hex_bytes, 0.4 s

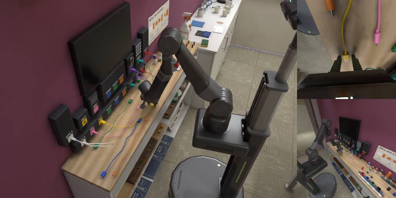R 24 1092 1160, 16 91 39, -93 0 38, 32. Base. Camera 1113, 0 67 74, 100 0 0

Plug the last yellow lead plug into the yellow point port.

8107F9828800800800FFF800800800
